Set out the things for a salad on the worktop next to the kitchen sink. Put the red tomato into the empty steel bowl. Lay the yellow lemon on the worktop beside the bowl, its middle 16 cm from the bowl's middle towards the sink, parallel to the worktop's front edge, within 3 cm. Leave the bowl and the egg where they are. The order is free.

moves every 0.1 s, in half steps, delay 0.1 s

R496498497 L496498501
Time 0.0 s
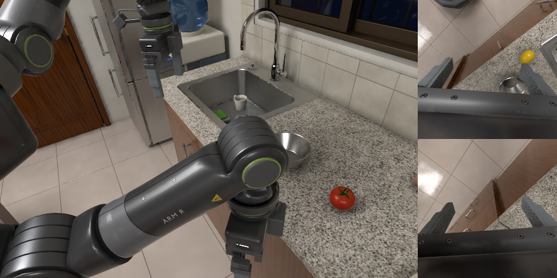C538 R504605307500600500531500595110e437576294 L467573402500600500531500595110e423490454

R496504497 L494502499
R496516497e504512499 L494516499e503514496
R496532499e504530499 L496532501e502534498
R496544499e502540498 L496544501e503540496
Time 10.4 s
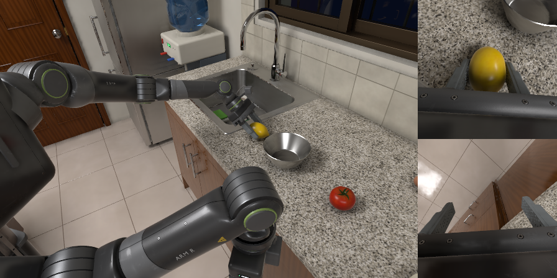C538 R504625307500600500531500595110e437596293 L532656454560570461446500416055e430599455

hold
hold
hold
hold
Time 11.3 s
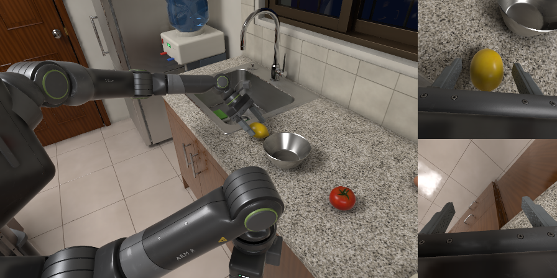C538 R504625307500600500531500595110e437596293 L530649455560570462446500416082e427594459

L520448428500502500500
L534466412
L539478404500502500500
L539486404
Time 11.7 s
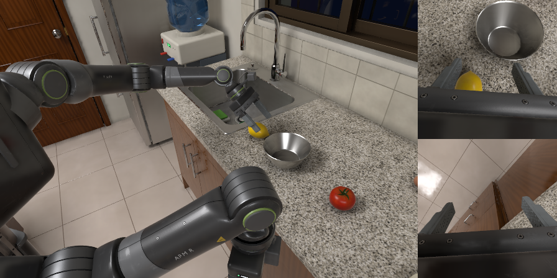C538 R504625307500600500531500595110e437596293 L535637441559571461445500416082e428592460

L539488406500502500500
L539490406
L539492406500502500500
L541496407
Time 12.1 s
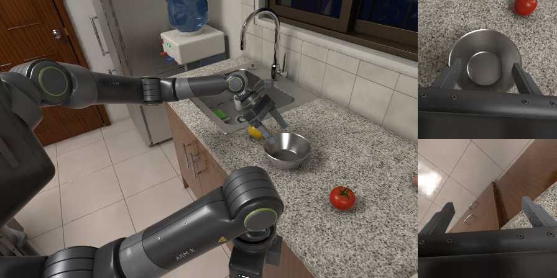C538 R504625307500600500531500595110e437596294 L544635420559571461444500417082e438601449

L541498407500502500500
L541500407
L541500407502502500500
L540502411
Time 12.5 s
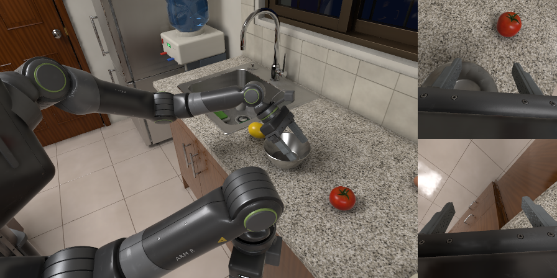C538 R504625307500600500531500595110e437596294 L554635399558571460443500418082e450608433

L540504415
L534506424500502500500
L527506437
L516502460
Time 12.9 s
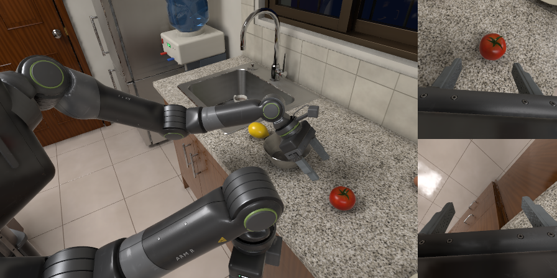C538 R504625307500600500531500595110e437596294 L564637381557572459442500419082e460609415

L504498482
hold
hold
hold
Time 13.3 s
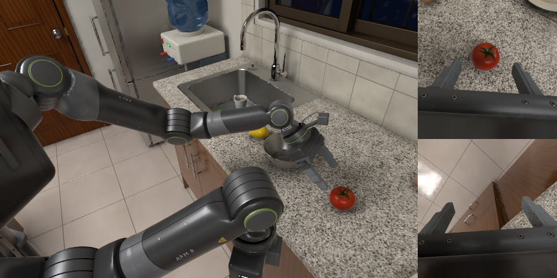C538 R504625307500600500531500595110e437596294 L566638375557572459442500419082e463609410

hold
L509518491500500500497
L521538483500500502500
L527550477
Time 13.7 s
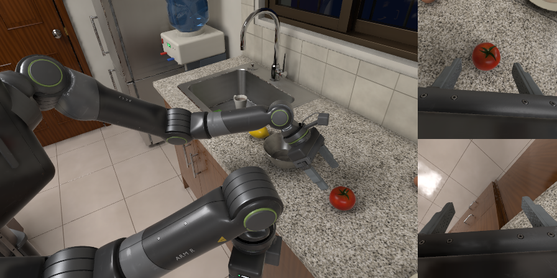C538 R504625307500600500531500595110e437596294 L567639375557572459441500419082e463609409

L529552478
L523546481
L516536484
L512526487
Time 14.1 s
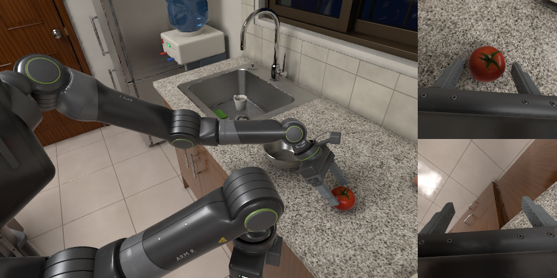C538 R505625307500600500531500595110e437596294 L574651370556572459441499419079e469604399

L505516491
L499506494
L492498497502500500500
hold
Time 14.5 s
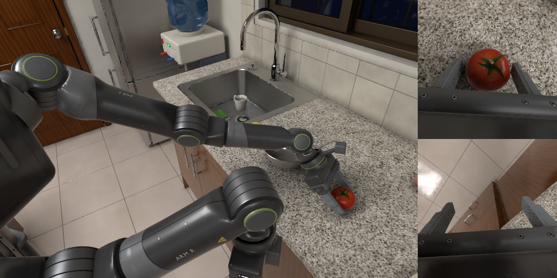C538 R504625307500600500531500595110e437597294 L577656368556572459442499419079e475597392

hold
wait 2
L490494499500500500496
hold
hold
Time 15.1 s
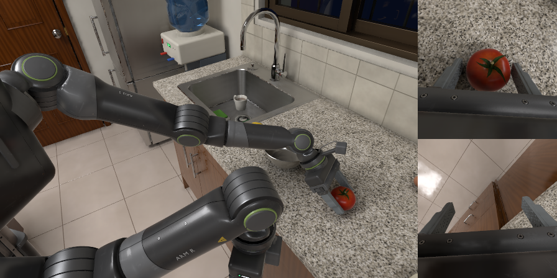C538 R504625307500600500531500595110e437596294 L577656369556572459441500419079e475597392

hold
L490494499500498498496
hold
L490496497500500500496
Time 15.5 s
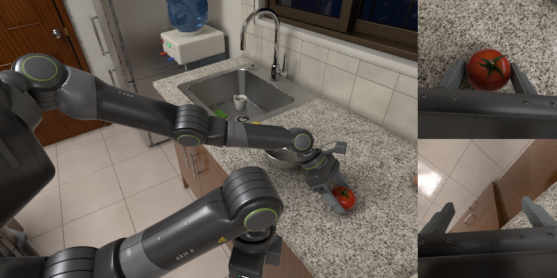C538 R504625307500600500531500595110e437596294 L577656369556572460442500419071e474598393

hold
L492494497500500500496
hold
L490494499500500500496
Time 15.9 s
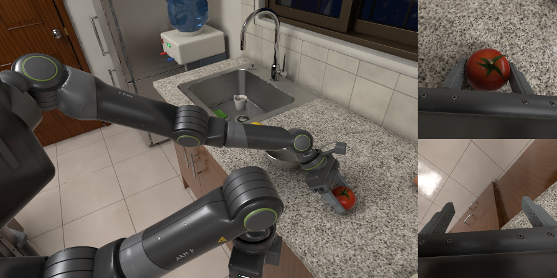C538 R504625307500600500531500595110e437596294 L577656368556572460442500419064e474598392

hold
L490480501500500500496
L488456502
L482430514502500500496
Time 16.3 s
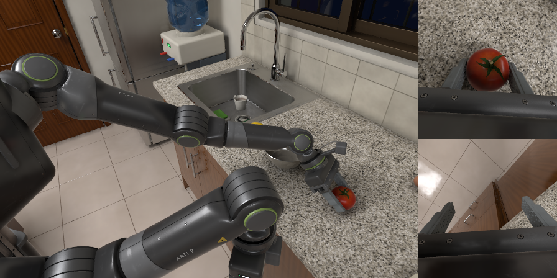C538 R505625307500600500531500595110e437596294 L577655369556572460442500419062e474598393

L471418532504498503500
L461418553503498504500
L454434571501498504496
L451452582503498504500
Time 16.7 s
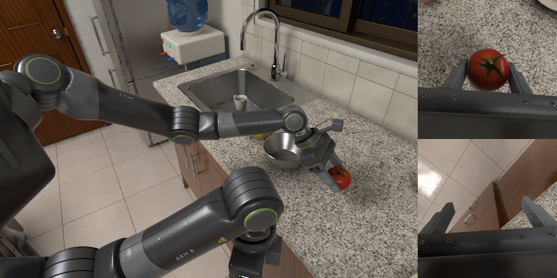C538 R504625307500600500531500595110e437597294 L572640376555574462443501418061e468604405

L448466588503498506500
L445478592503498506500
L445488595503496506500
L447500592503496506500
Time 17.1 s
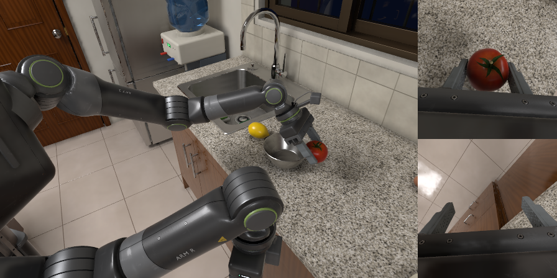C538 R504625307500600500531500595110e437596294 L561632395553578465444500417061e460604423

L450508586503498504500
L456514575504500503500
L464518558502500502500
L477514535502498502500
